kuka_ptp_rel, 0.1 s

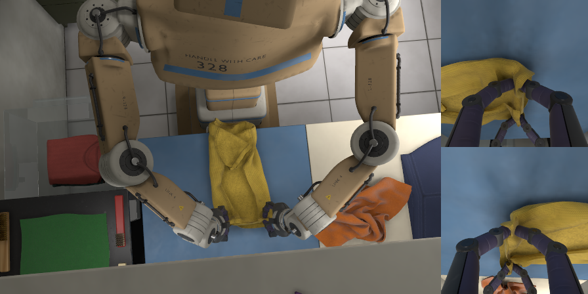R joints 90 0 -124 56 -44 25 -24, 483 -57 852, 0 30 -96, -100 -1 -1, 1, tips 0 -11 144, 0 7 143. L joints 88 1 -117 55 -50 22 -28, 482 62 853, 1 -29 -96, 100 1 0, 0, tips 0 11 144, 0 -6 143. Torso joints 532. Base. Camera 395 -70 1972, -12 1 -99, 8 100 0

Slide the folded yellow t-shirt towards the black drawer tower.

R: PTP_REL {A1 1.84, A2 2.38, A3 1.83, A4 6.06, A5 -0.97, A6 -3.12, A7 1.88}
R: GRIP(0.0)
R: SET_thumb({thumb_x 0.0, thumb_y -1.8, thumb_z 1.1})
R: SET_index({index_x 0.0, index_y 2.1, index_z 1.2})
L: PTP_REL {A1 1.41, A2 2.63, A3 2.24, A4 6.52, A5 -1.13, A6 -3.57, A7 2.86}
L: GRIP(0.0)
